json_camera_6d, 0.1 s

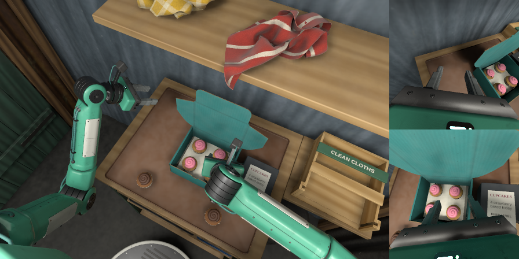R 87 97 791, 9 -17 98, 98 20 -5, 63. L -154 -118 852, 67 -5 74, 50 77 -40, 52. Base. Camera 901, 1 -47 -88
{"right": {"position": [0.087, 0.097, 0.791], "rotation": [0.189, -0.965, -0.182, 0.978, 0.201, -0.051], "gripper": 0.063}, "left": {"position": [-0.154, -0.118, 0.852], "rotation": [0.547, -0.640, -0.540, 0.500, 0.767, -0.403], "gripper": 0.052}, "base": [0.000, 0.000, 0.000]}

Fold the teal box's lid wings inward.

{"right": {"position": [0.138, 0.096, 0.780], "rotation": [0.135, -0.964, -0.230, 0.989, 0.144, -0.020], "gripper": 0.063}, "left": {"position": [-0.113, -0.128, 0.856], "rotation": [0.533, -0.629, -0.566, 0.485, 0.775, -0.405], "gripper": 0.052}, "base": [0.000, 0.000, 0.000]}
